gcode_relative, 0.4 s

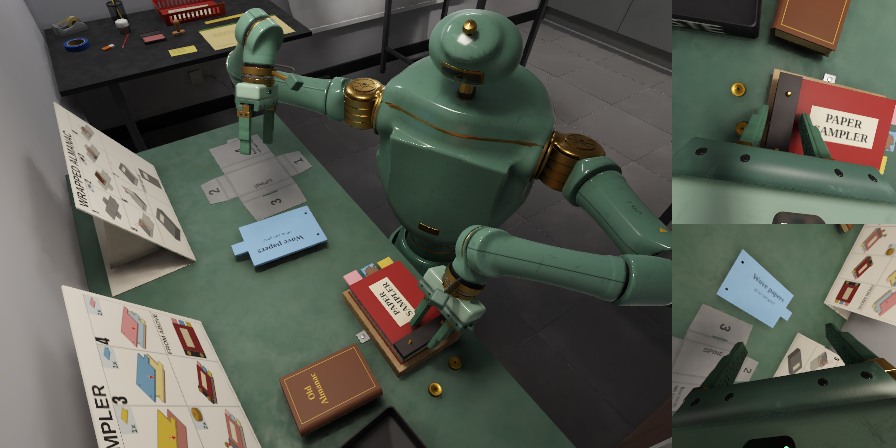R 396 -352 266, 41 12 -91, 87 25 42, 110. L 524 106 74, 36 -21 -91, -50 -87 0, 44. Base. Camera 926 138 773, -59 -33 -74, -49 87 0

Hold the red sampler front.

T2 G91 G1 X0.1 Y0.1 Z-4.4 A0.0 B0.0 C0.0 S3.5
